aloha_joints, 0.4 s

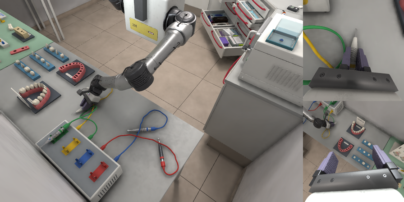R joints 55 117 -33 112 -44 63 -44, 347 -502 1294, 63 41 -67, 67 -72 19, 94. L joints 82 6 -124 90 21 -58 -70, 568 -46 823, 73 -18 -66, -24 -97 0, 18. Torso joints 338. Base. Camera 828 646 1688, -49 -38 -79, -63 78 1
[1.433, 0.110, -2.167, 1.576, 0.374, -1.013, -1.221, 0.19, 0.956, 2.041, -0.576, 1.950, -0.761, 1.100, -0.761, 1.00, 0.338, 0.000, 0.000, 0.000]

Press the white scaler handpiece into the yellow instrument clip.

[1.461, 0.061, -2.144, 1.399, 0.469, -0.888, -1.326, 0.00, 0.957, 2.042, -0.578, 1.953, -0.761, 1.098, -0.760, 1.00, 0.338, 0.000, 0.000, 0.000]
